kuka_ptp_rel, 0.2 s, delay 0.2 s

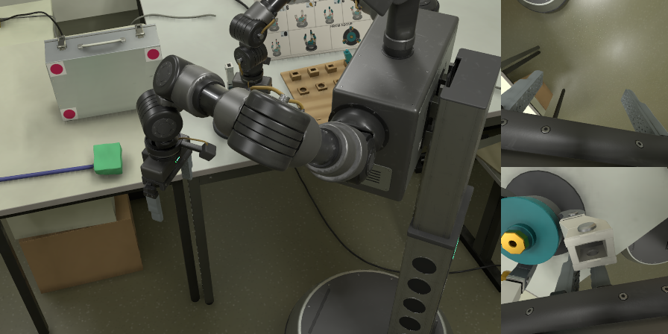R joints 89 27 -117 97 -63 -4 61, 507 -223 113, -1 0 -100, -99 -15 1, 15. L joints -3 135 13 122 -67 41 137, 359 456 483, 0 0 -100, 0 100 0, 110. Torso joints 771. Base. Camera -198 1213 1494, 31 -63 -71, -91 -42 -3

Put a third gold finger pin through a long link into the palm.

R: PTP_REL {A1 -0.03, A2 0.44, A3 -0.07, A4 -0.24, A5 0.12, A6 0.09, A7 -0.66}
R: GRIP(0.0)
L: PTP_REL {A1 -0.04, A2 0.05, A3 0.07, A4 0.02, A5 0.03, A6 0.02, A7 0.08}
